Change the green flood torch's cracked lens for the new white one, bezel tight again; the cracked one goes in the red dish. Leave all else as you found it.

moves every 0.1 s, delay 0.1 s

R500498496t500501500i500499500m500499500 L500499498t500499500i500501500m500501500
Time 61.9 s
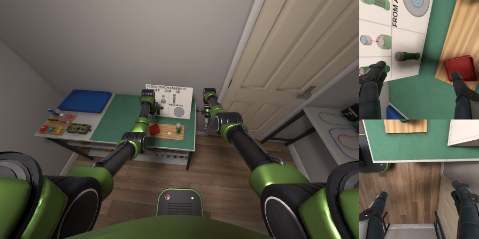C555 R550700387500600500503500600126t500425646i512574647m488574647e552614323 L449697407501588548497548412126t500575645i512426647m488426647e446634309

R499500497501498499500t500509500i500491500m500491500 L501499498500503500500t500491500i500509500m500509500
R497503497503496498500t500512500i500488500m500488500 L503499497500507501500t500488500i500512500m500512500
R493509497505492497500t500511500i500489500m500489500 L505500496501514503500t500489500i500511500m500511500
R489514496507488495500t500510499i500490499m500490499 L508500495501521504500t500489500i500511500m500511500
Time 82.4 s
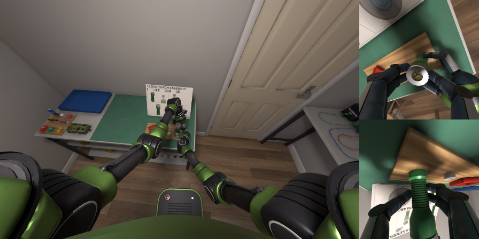C555 R498728380460554574412500452024t500479644i512521646m488520646e542656265 L497708381487599507582515445036t500526644i512474647m488473647e464635306

L501498501501431499500
L500498501501431499500
L500498501501431499500
L500498501501431500500
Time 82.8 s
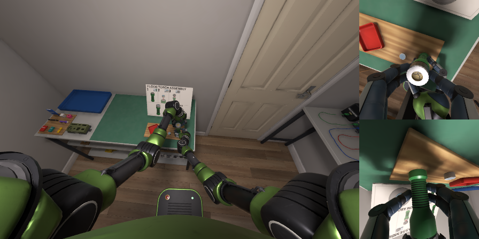C555 R498728380460554574412501452024t500479644i512521646m488520646e542656265 L497708381486599495596515522036t500526644i512474647m488473647e462641298

L500498501502435500500
L500498501502454500500
L500498501502475500500
hold
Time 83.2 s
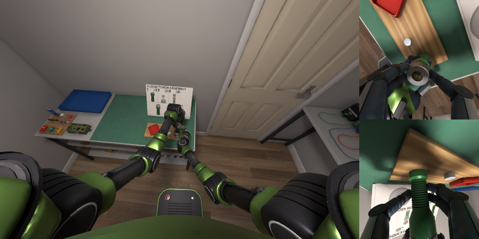C555 R498728380460554574412500452024t500479644i512521646m488520646e542656265 L497708381492599488561515578036t500526644i512474647m488473647e462645293

L500498500501498500500
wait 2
Lt500486496i500512497m500513497
L500498499500501500500t500501500i500501500m500501500
L500498499500504500500t500501500i500499500m500499500
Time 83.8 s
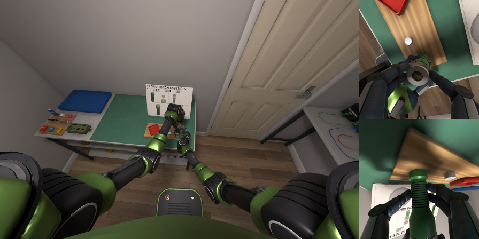C555 R498728380460554574412500453024t500479644i512521646m488520646e542656265 L497708381492599488558514580036t500526644i512474647m488473647e462645292

L500498499500510500500t500502500i500497500m500497500
L500499498500528500500t500502500i500496500m500496500
L501499498500547500500t500507500i500491500m500491500
L501499497500561500500t500509500m500493499
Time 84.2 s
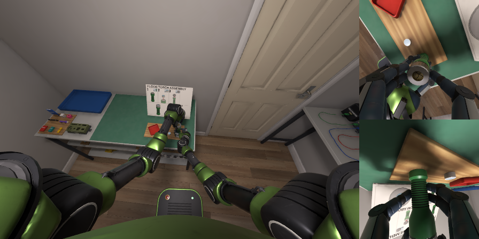C555 R498728380460554574412500453024t500479644i512521646m488520646e542656265 L497708381490599489567514572042t500530645i512471647m488470647e461645293

L501499498500567499500t500508501i500495500
L501499497500569499500t500503501m500499500
L500499498500569498500
L500499497500569499500
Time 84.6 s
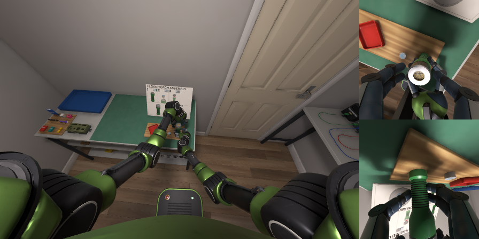C555 R498728380460554574412500453024t500479644i512521646m488520646e542656265 L497708381485599499599515507057t500538646i512464647m488464646e462642298

L500499498500569499500
L500498498500569499500
L500498498499569499500
L499498497499568500500
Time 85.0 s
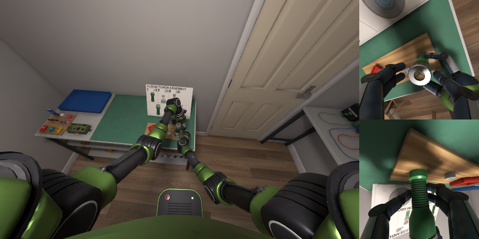C555 R498728380460554574412500453024t500479644i512521646m488520646e542656265 L497708381490599510572515432056t500538646i512464647m488464647e464635305

L499499497499568500500
L498499498500568500500
L499499498500569500500
L499498499500569500500
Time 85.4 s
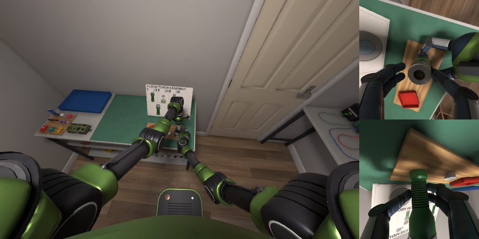C555 R498728380460554574412500453024t500479644i512521646m488520646e542656265 L497708381501599514500514401056t500538646i512464647m488464647e468629311

L499499498500569501500
L499498499500569501500
L498499499500569501500
L499499499500569501500
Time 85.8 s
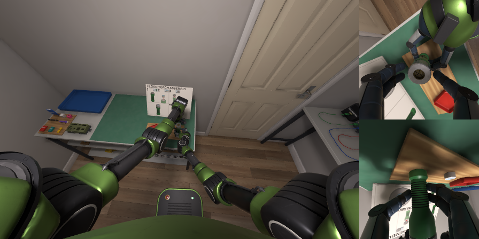C555 R498728380460554574412500453024t500479644i512521646m488520646e542656265 L497708381511599510428515432056t500538646i512464647m488464647e471629309

L499499500501569501500
L499499500501569500500
L499499500501569500500
L500499499501569500500
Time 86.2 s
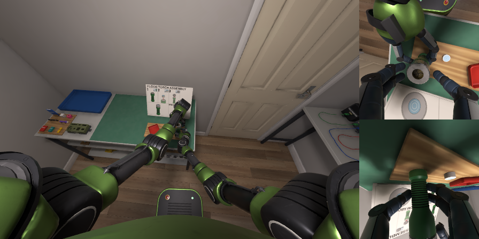C555 R498728380460554574412500453024t500479644i512521646m488520646e542656265 L497708381515599499401515507056t500538646i512464647m488464647e470635303

L500499499501568500500
L501499500501568500500
L501499500501568500500
L501499500501569500500
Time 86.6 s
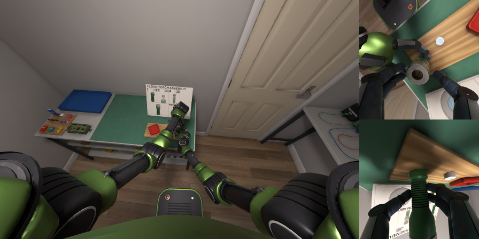C555 R498728380460554574412500453024t500479644i512521646m488520646e542656265 L497708381510599488438515577056t500538646i512464647m488464647e467642296

L500499499502565500500
L500499500502546499500
hold
L500499500501508500500
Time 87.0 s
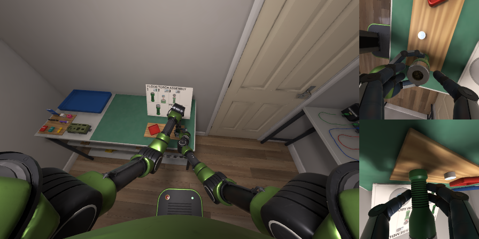C555 R498728380460554574412500453024t500479644i512521646m488520646e542656265 L497708381499599485506515599056t500538646i512464647m488464647e463645292

hold
hold
hold
Lt500495500i500505500m500505500
L499499498
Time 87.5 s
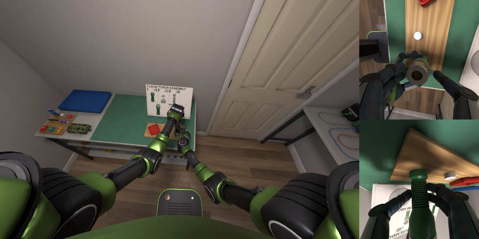C555 R498728380460554574412500453024t500479644i512521646m488520646e542656265 L497708382498599486513514598056t500538646i512464647m488464647e463645292

L500499498500499500500t500495500i500505500m500506500
Lt500494500i500505500m500506500
L500499499500499500500t500494500i500506500m500506500
L500499499500498500500t500494500i500506500m500506500
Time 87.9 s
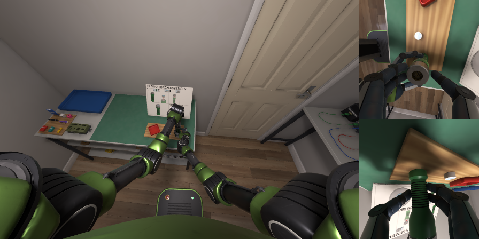C555 R498728380460554574412500453024t500479644i512521646m488520646e542656265 L497708382498599486513514598045t500532646i512469647m488470647e463645292

L500499499500496500500t500497500i500506500m500501500
L499499499500491500500t500493498i500504499m500506498
L499499499500473500500t500482494i500512496m500514496
L499499498500453500500t500477492i500516495m500518495
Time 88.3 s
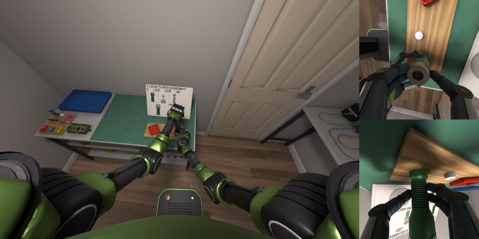C555 R498728380460554574412500452024t500479644i512521646m488520646e542656265 L497708382499599486508514599040t500529646i512473647m488472647e463645292

L499499498500438500500t500479492
L499498499500433500500t500479493i500516495m500519495
L498498499500431501500t500477491i500518494m500521493
L499498499500431501500t500475490i500521493m500524492
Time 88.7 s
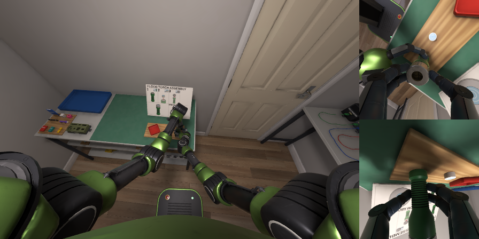C555 R498728380460554574412500452024t500479645i512521646m488520646e542656265 L497708381508599488449515585037t500526645i512474647m488472647e466643294

L499498498500431501500t500472488i500523492m500526491
L499498498500431501500
L499498497499431501500t500473489
L500498497499431500500
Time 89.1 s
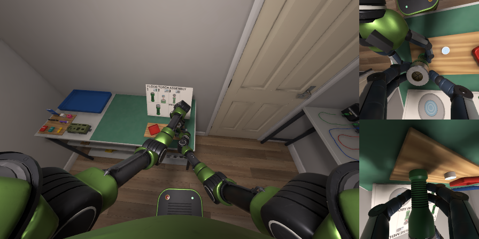C555 R498728380460554574412500453025t500479645i512521646m488519646e542656265 L497708381514599498403515520036t500526645i512474646m488472647e470637301

L500498497499431500500
L500498497499431500500
L500498497499431500500
L501498498499431500500
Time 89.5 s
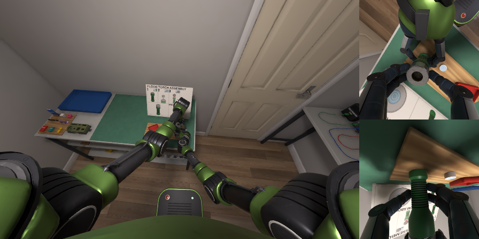C555 R498728380460554574412500452025t500479645i512521646m488520646e542656265 L497708381512599509419515443036t500526645i512474646m488472647e471631308

L501498498499431499500
L501498498499431499500
L501498498499431499500
L502498499499431499500
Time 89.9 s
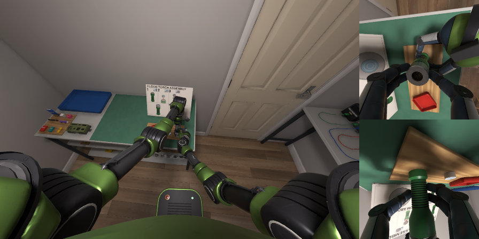C555 R497728380460554574412500452025t500479645i512521646m488520646e542656265 L497708381501599515486515402036t500526645i512474646m488472647e469628311

L501498499500431498500
L501498500500431498500
L501498499500431499500
L501498500500430499500
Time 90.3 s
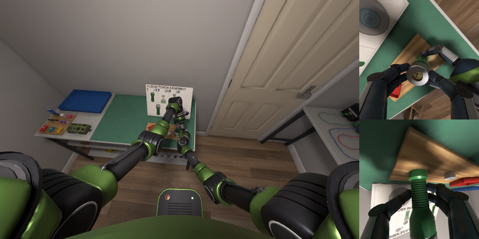C555 R497728380460554574412500452025t500479645i512521646m488520646e542656265 L497707381490599511561514422036t500526645i512474646m488472647e465633307

Ri500478492m500478490 L501498500501430499500
L501498501501430499500
L500498501501431499500
L500498501501431499500
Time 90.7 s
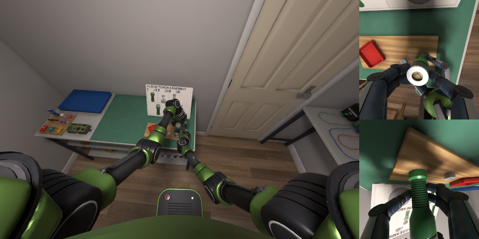C555 R498728380460554574412501452024t500479645i512521646m488520646e542656265 L497707381485599500599515492036t500526645i512474646m488472647e462640300

L499498501501431500500
L499498501502435500500
L500498501502454500500
L501498500502476500500
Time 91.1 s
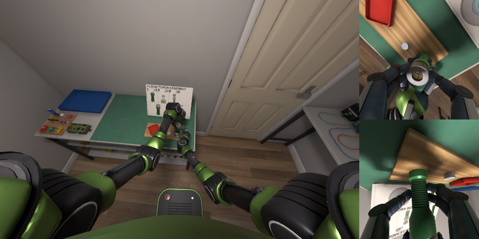C555 R498728380460554574412501452024t500479645i512521646m488520646e542656265 L497707381490599489574515566036t500526645i512474646m488472647e461644294

hold
hold
hold
hold
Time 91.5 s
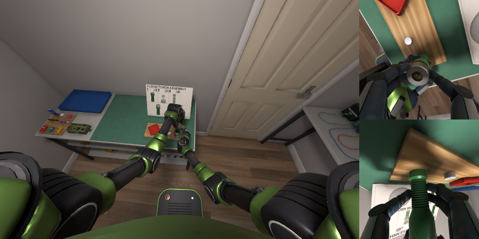C555 R498728380460554574412500452024t500479645i512521646m488520646e542656265 L497707381492599489558514580036t500526645i512474646m488472647e462645292

Lt500486496i500512497m500513497
L500498499500501500500t500501500i500501500m500501500
L500498499500503500500t500501500i500499500m500499500
L500498499500509500500t500502500i500497500m500497500
L500499498500524500500t500502500i500496500m500496500
L500499498500540500500t500507500i500491500m500492500
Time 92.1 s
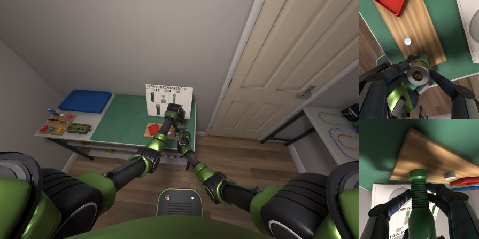C555 R498728380460554574412500453024t500479645i512521646m488520646e542656265 L497707382492599489561514578041t500529645i512472647m488471647e462645292

L500499497500552500500t500508500i500493500
L501499498500557499500m500496499
L501499498500558499500t500503501
L501499498500558499500i500499500
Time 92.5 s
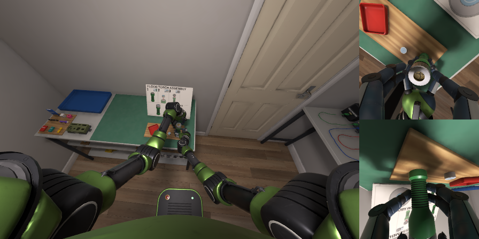C555 R498728380460554574412500453024t500479645i512521646m488519646e542656265 L497707381486599495592515536055t500536645i512465647m488464647e461643296

L500499498500558499500
L500499498500558499500
L500499498500557499500
L500498498500557500500
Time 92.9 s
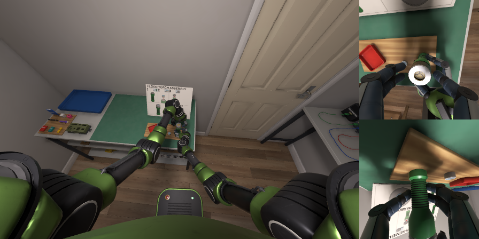C555 R498728380460554574412500453024t500479645i512521646m488519646e542656265 L497707381487599505594514468056t500537646i512465647m488464646e462639302

L500498497500558500500
L500499497499555500500
L499499497499539500500
hold
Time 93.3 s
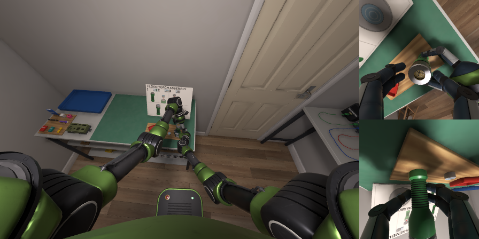C555 R498728380460554574412500453024t500479645i512521646m488519646e542656265 L497707381493599512553514416056t500537646i512465647m488464646e465633308

hold
hold
hold
L502499498t500495499i500504500m500504500
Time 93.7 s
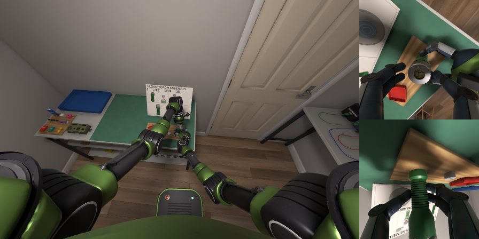C555 R498728380460554574412500453024t500479645i512521646m488519646e542656265 L497707380495599512538513408056t500537646i512465647m488464646e466631309

Li500505500m500505500
L502499497500499500500t500495500i500505500
Lt500495500i500505500m500505500
Lt500495500i500505500m500505500
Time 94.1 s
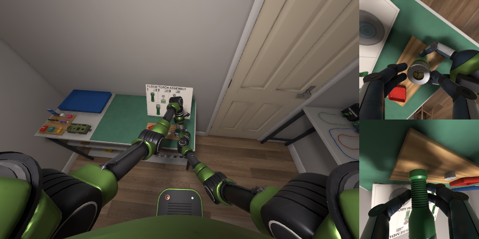C555 R498728380460554574412500453024t500479645i512521646m488519646e542656265 L498707380495599512538513409047t500533645i512469647m488468646e466631309

L500499499500498500500t500495500i500505500
L500499499500496500500t500495500i500505500m500504500
L500499499500491500500t500501500i500501500m500504500
L500499500501473500500t500490497i500508498m500507499
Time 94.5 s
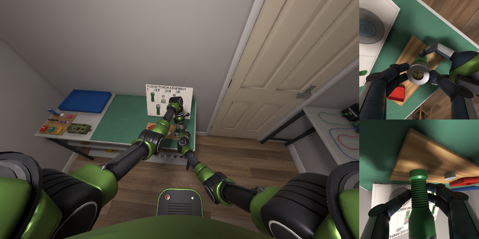C555 R498728380460554574412500453024t500479645i512521646m488519646e542656265 L498707380494599512541513410040t500529646i512472647m488472646e466632309

L500499500501454500500t500479493i500516495m500515496
L500499501500441500500t500470487i500522492m500521493
L500499501500436500500t500472489
L500498501500434500500i500523492m500522493
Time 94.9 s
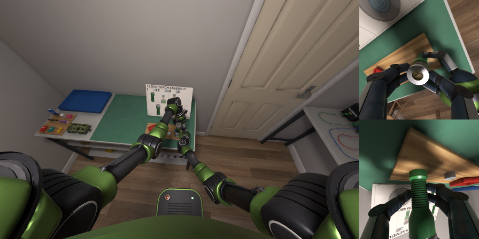C555 R498728380460554574412500452024t500479645i512521646m488520646e542656265 L498707381488599508581514442036t500526644i512474646m488473646e464635305

L500498500500433500500
L500498500501433500500
L500498500501434500500
L499498501501434500500
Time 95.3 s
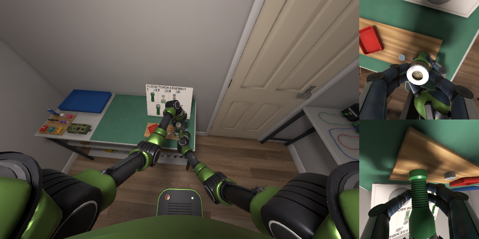C555 R498728380460554574412500452024t500479645i512521646m488520646e542656265 L498707381486599496598514517036t500526644i512474646m488473646e462641298

L499498501501437500500
L499498501501451500500
L500498500501468501500
L500497499501484501500
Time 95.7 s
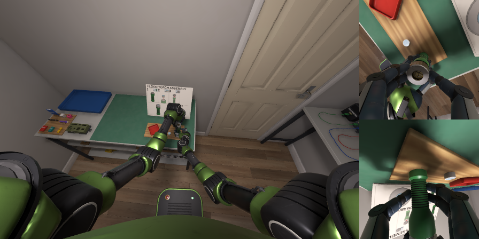C555 R498728380460554574412500453024t500479645i512521646m488520646e542656265 L498707381492599489565514574036t500526644i512474646m488473646e461645293

L500497499
hold
L500498499
L500498499500500500500
hold
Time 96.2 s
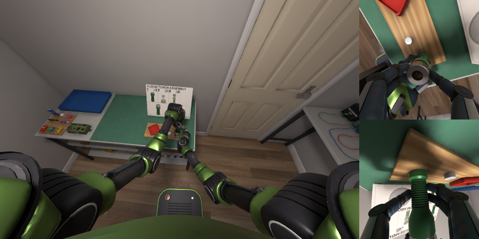C555 R498728380460554574412500453024t500479645i512521646m488520646e542656265 L498706382492599489558514580036t500526644i512474646m488473646e462645292

hold
L500497498
L499493498
L497488499500499500500m500523492
L492485501500498500500
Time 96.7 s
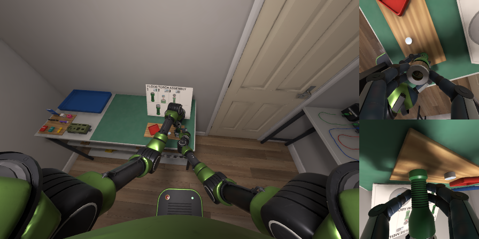C555 R498728380460554574412500453024t500479645i512521646m488520646e542656265 L498705381492599488558514580036t500526644i512474646m488473646e462645292

L481485504500496500500
L469487508500493500500
L458498511500492500500
L452511513500491500500
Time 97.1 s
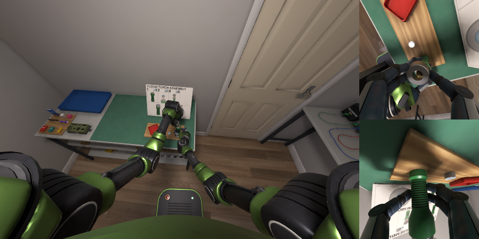C555 R498728380460554574412500453024t500479645i512521646m488520646e542656265 L492701383493599488554514583036t500526644i512474646m488473646e460645292

L454528512500492500500
L460540511500493500500
L469550509500494500500
L476554506500495501500
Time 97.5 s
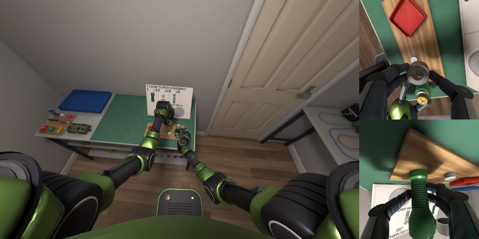C555 R498728380460554574412500453024t500479645i512521646m488520646e542656265 L477708388494599487546514588036t500526644i512474646m488473646e455645294

L483554504501496501500
L489550502501497501500
L494538501501498500500
L497527499
